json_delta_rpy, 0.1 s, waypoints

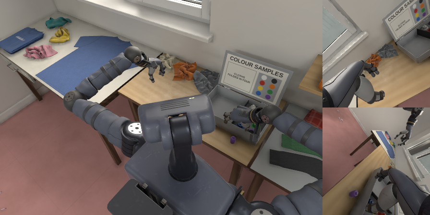R 471 23 148, 25 11 -96, -11 99 8, 77, tips 15 0 125, 24 94 126, 6 92 125, -10 40 66, -22 39 60. L 442 460 252, 0 -1 -100, -100 -1 0, 49, tips 15 -15 125, 24 -79 126, 6 -79 126, -10 -40 66, -22 -39 60. Base. Camera -165 -187 1006, 45 49 -75, 64 -76 -11

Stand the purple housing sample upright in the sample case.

{"right": {"position": {"x": 0.3, "y": 1.7, "z": -10.2}, "rotation": {"roll": -2.9, "pitch": -0.5, "yaw": 2.5}, "grip": 0.77, "thumb": {"thumb_x": 0.0, "thumb_y": 6.9, "thumb_z": 0.0}, "index": {"index_x": -0.1, "index_y": 10.3, "index_z": -0.4}, "middle": {"middle_x": 0.5, "middle_y": -6.6, "middle_z": 0.0}, "ring": {"ring_x": 0.0, "ring_y": 0.0, "ring_z": 0.2}, "little": {"little_x": 0.2, "little_y": 0.0, "little_z": 0.1}}, "left": {"position": {"x": -0.2, "y": -0.1, "z": 0.4}, "rotation": {"roll": 0.2, "pitch": 0.0, "yaw": -0.7}, "grip": 0.50, "thumb": {"thumb_x": 0.3, "thumb_y": -0.3, "thumb_z": 0.0}, "index": {"index_x": 0.0, "index_y": -0.2, "index_z": 0.0}, "middle": {"middle_x": 0.0, "middle_y": 0.7, "middle_z": 0.0}, "ring": {"ring_x": 0.0, "ring_y": 0.0, "ring_z": 0.1}, "little": {"little_x": 0.2, "little_y": 0.0, "little_z": 0.0}}, "base": {"forward": -0.3, "left": 0.0, "turn_left": 0.0}}
